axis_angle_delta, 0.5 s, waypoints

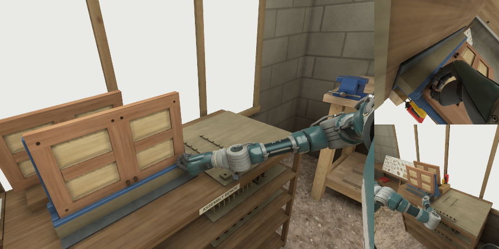R 606 -261 87, 94 -35 -6, 32 90 -29, 8, tips 14 36 124, 25 60 126, 5 57 124, -10 43 56, -22 41 51. Base. Camera 174 297 567, 53 -73 -43, -83 -55 -8

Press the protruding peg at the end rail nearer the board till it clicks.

position: -1.3 0.4 0.5; rotation: -0.48 -0.87 0.10 0.1; gripper: 1.8; thumb: 0.1 -0.5 0.0; index: -0.1 0.3 0.0; middle: 0.1 0.7 0.1; ring: 0.0 -0.4 0.7; little: 0.1 -0.2 0.6
base: 0.0 0.0 0.0
